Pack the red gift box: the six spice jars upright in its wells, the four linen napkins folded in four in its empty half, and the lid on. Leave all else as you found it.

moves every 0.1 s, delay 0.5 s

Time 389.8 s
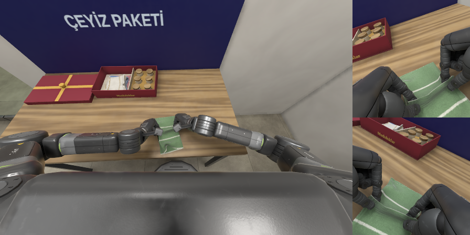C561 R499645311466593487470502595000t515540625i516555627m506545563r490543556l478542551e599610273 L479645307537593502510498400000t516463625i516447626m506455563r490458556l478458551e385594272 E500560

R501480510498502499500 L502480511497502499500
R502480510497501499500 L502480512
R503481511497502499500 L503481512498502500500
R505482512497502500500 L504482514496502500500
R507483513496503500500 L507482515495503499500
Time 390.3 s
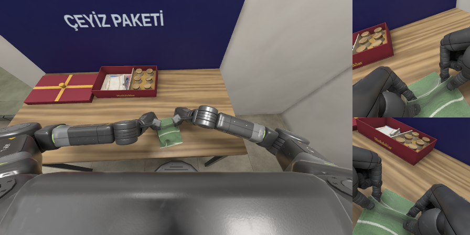C561 R500637314466593485472505596000t515540625i516555627m506545563r490543556l478542551e599607277 L479636310537593499508496400000t516463625i516447626m506455563r490457556l478458551e385589275 E500560

R509483514495503500500 L509483516495503499500
R511484515494504499500 L510484518495504499500
R512485515495504499500 L511485518495504500500e510488518
R512485516495504499500 L512485519495504500500e512488519
R512485515495503499500 L512486518495503500500e513490518
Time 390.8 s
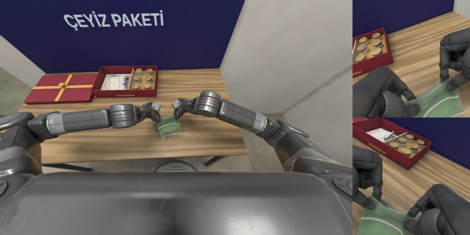C561 R501627319466592482475510596000t515540625i516555627m506545563r490543556l478542551e597603283 L480627316538592492505490401000t516463625i516447626m506455563r490457556l478458551e385584280 E500560

R511486514495503500500 L511486517495503499500
R509489511496503500500 L509488513496503499500
R507492508497502500500 L506491509497502499500
R503495503 L503495504
hold
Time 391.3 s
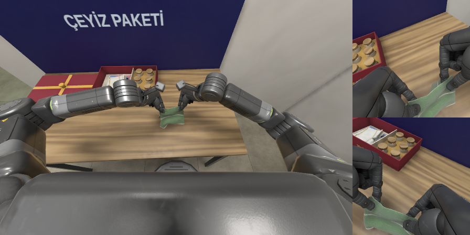C561 R507619328466591475482520596000t515540625i516555627m506545563r490543556l478542551e598596289 L486619326537591481498480402000t516463625i516447626m506455563r490457556l478458551e391577290 E500560

hold
hold
hold
hold
hold
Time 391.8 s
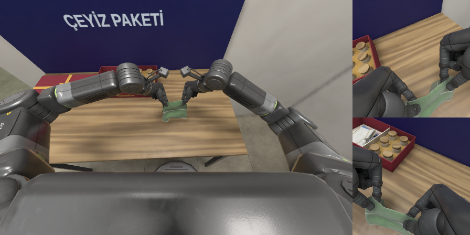C561 R509616331465589471484525596000t515540625i516555627m506545563r490543556l478542551e598594290 L489616330538589475495475403000t516463625i516447626m506455563r490457556l478458551e394576293 E500560

L500499498
hold
hold
hold
hold
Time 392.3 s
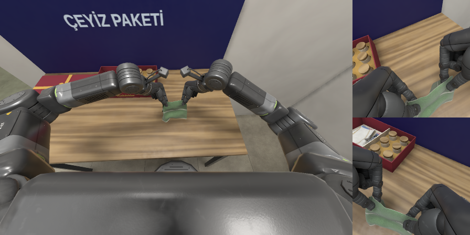C561 R509616331465589472484524596000t515540625i516555627m506545563r490543556l478542551e598594290 L489616330538589475495476403000t516463625i516447626m506455563r490457556l478458551e394576294 E500560

hold
hold
hold
B500501500
B501505500
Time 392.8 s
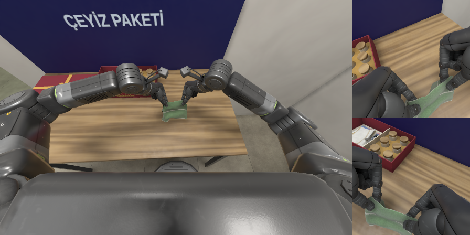C561 R509616331465589472484524596000t515540625i516555627m506545563r490543556l478542551e598594290 L489616330538589475495476403000t516463625i516447626m506455563r490457556l478458551e394576293 E500560

B503512500
B506521500
B508531500
B510539500
L496500500 B511546500
B513552500
B515558500
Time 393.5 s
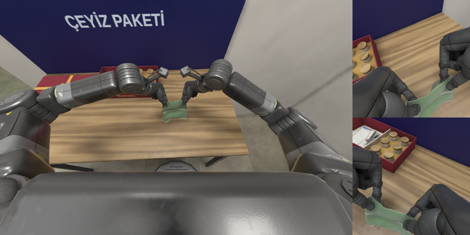C561 R509616331465589472484524596000t515540625i516555627m506545563r490543556l478542551e598594290 L488616330538589475495476403000t516463625i516447626m506455563r490457556l478458551e393576294 E500560

B516562500
B516565500
B517567500
B517569500
B517567500
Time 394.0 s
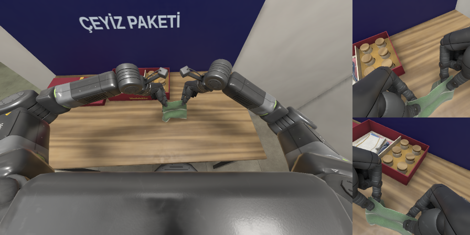C561 R509616331465589472484524596000t515540625i516555627m506545563r490543556l478542551e600594290 L488616330538589475495476403000t516463625i516447626m506455563r490457556l478458551e396576293 E500560

B516566500
B516562500
B514557500
B513552500
B511544500
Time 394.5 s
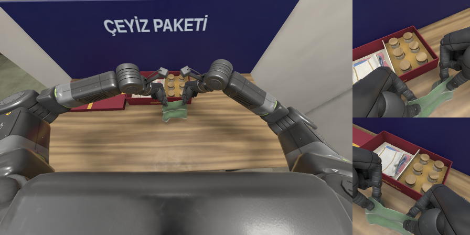C561 R509616331465589472484524596000t515540625i516555627m506545563r490543556l478542551e602594289 L489616330538589475495476403000t516463625i516447626m506455563r490457556l478458551e397576292 E500560

B510537500
B508530500
B505521499
B503512500
hold
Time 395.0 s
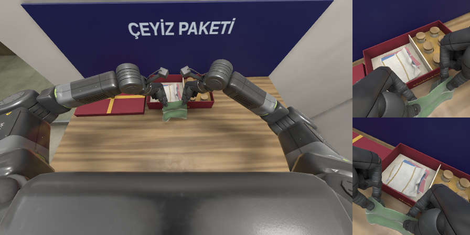C561 R510616331465589472484524596000t515540625i516555627m506545563r490543556l478542551e602594289 L489616329538589475495475403000t516463625i516447626m506455563r490457556l478458551e397576293 E500560

hold
L502499499
hold
hold
hold
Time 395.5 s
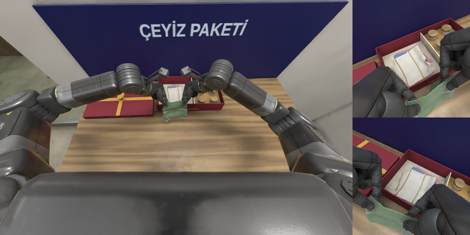C561 R510616331465589472484524596000t515540625i516555627m506545563r490543556l478542551e600594290 L489616329538589475495476403000t516463625i516447626m506455563r490457556l478458551e395576293 E500560

hold
hold
hold
hold
hold
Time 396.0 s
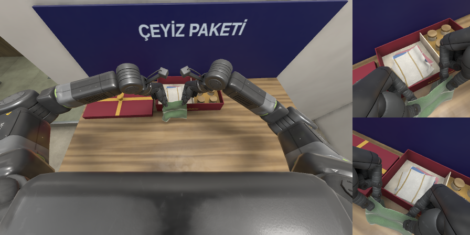C561 R509616331465589472484524596000t515540625i516555627m506545563r490543556l478542551e598594290 L489616330538589475495476403000t516463625i516447626m506455563r490457556l478458551e394576293 E500560

hold
R499501502498500500500 L499501502498500500500
R497504505495501500500 L497503506495501500500
R495507509492502500500 L496507511492502500500
R494509511490502500500 L495509514490502499500
R495510513490502499500 L495510516491502499500
R496510515492501499500 L495509517493501500500
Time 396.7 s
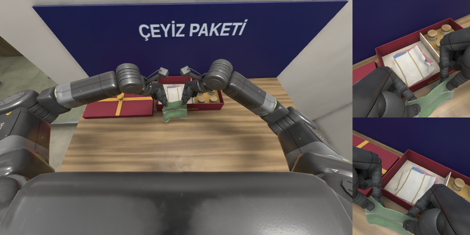C561 R509616331465589472484524596000t515540625i516555627m506545563r490543556l478542551e598594290 L489616330538589475495476403000t516463625i516447626m506455563r490457556l478458551e394576293 E500560

R497509516496501500500 L496509517496501500500
R497509517 L497508518498500500500
R498508518500501500500 L498508518499500500500
R498508519 L499508519
R499508519499500500500 L498508519
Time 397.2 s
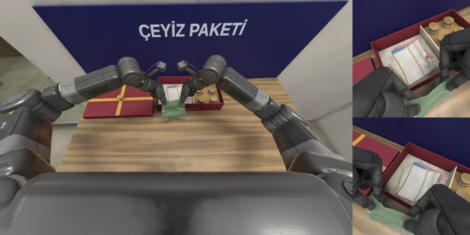C561 R507619336465585460487537592000t515540625i516555627m506545563r490543556l478542551e593594293 L487620335538585463492463407000t516463625i516448626m506455563r490457556l478458551e395576295 E500560

R499508519 L498507519
R499506519501500500500 L498507519
R499506518503500500500 L500506518502500500500
R499506518504500500500 L499506518504500500500
R499506518504500500500 L499505518504500501500
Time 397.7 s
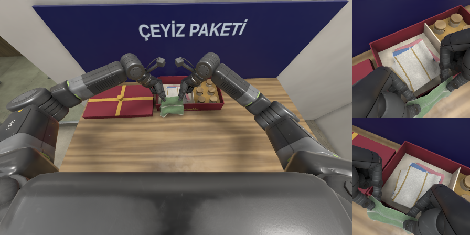C561 R506624345464583457488541590000t515540625i516555627m506545563r490543556l478542551e588594296 L485624344537583458491459409000t516463625i516448626m506455563r490457556l478458551e399577297 E500560

R499505519504500500500 L499506519504499501500e509499506
R499505519504501500500 L499505520504500500500e509499506
R500505519504501500500 L499505519504500500500e508500504
R499505518505500500500 L499505517504500500500
R500505517505500500500 L500505516504500500500
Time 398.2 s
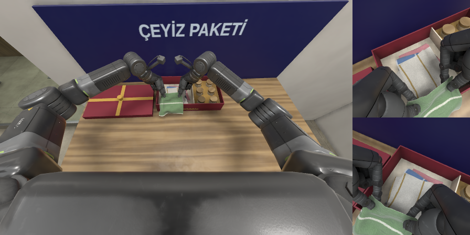C561 R505629356465584459487539591000t515540625i516555627m506545563r490543556l478542551e582593299 L484629355537584461491461408000t516463625i516448626m506455563r490457556l478458551e404579299 E500560

R499505515504500500500 L500505516504500500500
R500505515504500500500 L500505516505500500500
R500505515504500500500 L499505515505499500500
R500505515505500501500 L500505514505499500500
R500505515505500501500 L500505515504500500500
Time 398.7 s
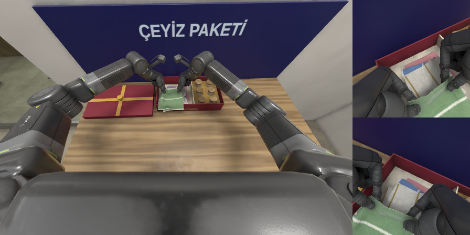C561 R505632365465586464488534593000t515540625i516555627m506545563r490543556l478542551e578593301 L484632364537586465491466406000t516463625i516448626m506455563r490457556l478458551e408579301 E500560

R501506513504501500500 L500505514504500500500
R500505512504501500500 L500505512504500500500
R499504511504500500500 L500505511504500501500
R500504511504500500500 L500504510504500501500
R500504510504500500500 L500504510504500500500
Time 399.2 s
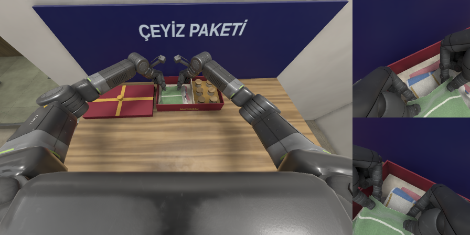C561 R504635373464588470487527595000t515540625i516555627m506545563r490543556l478542551e574592302 L484635373537588472492473404000t516463625i516448626m506455563r490457556l478458551e411581303 E500560

R500505510504500500500 L499505510504500500500
R500505510504500500500 L500505510504500500500
R501505510504500500500 L500505510504500500500
R501503508503500500500 L501504508503500500500
R500502505503500500500 L500502505502499500500
